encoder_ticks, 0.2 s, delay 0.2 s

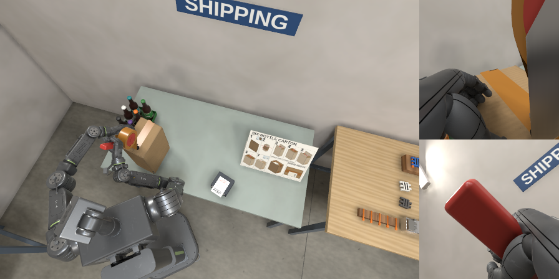R joints 20 12 -48 131 -66 -65 123, 487 -40 1299, 89 44 10, 35 -81 47, 0, tips 0 30 98, 16 27 67, 4 26 67, -8 23 66, -17 31 70. L joints 76 6 -87 49 132 -50 -25, 568 -122 1087, -44 -45 -78, -57 81 -14, 64, tips 15 -1 105, 18 -78 105, 3 -77 105, -9 -79 102, -23 -79 90. Torso joints 867. Base. Camera -156 -304 2370, 37 -16 -91, -40 -92 0
2279,2186,1505,3539,1301,1311,3445,0,0,30,98,16,27,67,4,26,67,-8,23,66,-17,31,70,2907,2119,1061,2605,3547,1480,1764,64,15,-1,105,18,-78,105,3,-77,105,-9,-79,102,-23,-79,90,867,0,0,2048

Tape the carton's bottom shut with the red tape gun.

2254,2149,1393,3515,1145,1308,3445,0,1,36,97,16,27,62,4,25,62,-8,21,56,-14,32,67,2900,2113,1060,2594,3546,1478,1755,64,6,0,104,18,-78,105,3,-77,105,-14,-76,102,-23,-79,90,866,0,0,2048
